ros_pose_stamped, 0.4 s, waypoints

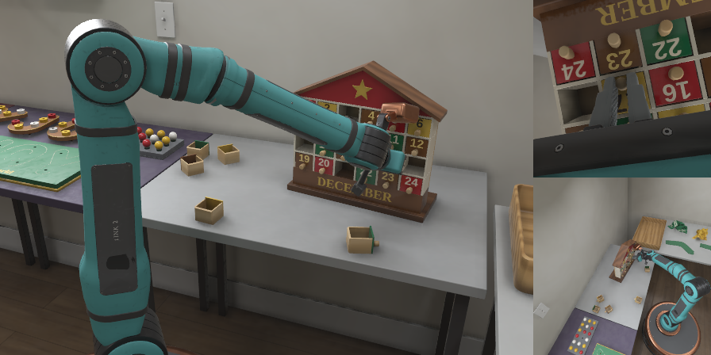R 664 -313 136, 84 4 -54, -5 100 0, 13. Base. Camera -515 -685 671, 77 47 -43, 52 -85 1
pose: {position: {x: 0.6639, y: -0.3135, z: 0.1363}, orientation: {x: -0.021, y: 0.877, z: 0.014, w: 0.480}}
gripper: {position: 0.0126}
base: {forward: 0.0000, left: 0.0000, turn_left: 0.000}

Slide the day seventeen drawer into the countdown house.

pose: {position: {x: 0.6688, y: -0.3132, z: 0.1358}, orientation: {x: -0.021, y: 0.871, z: 0.014, w: 0.491}}
gripper: {position: 0.0295}
base: {forward: -0.0001, left: -0.0002, turn_left: 0.000}
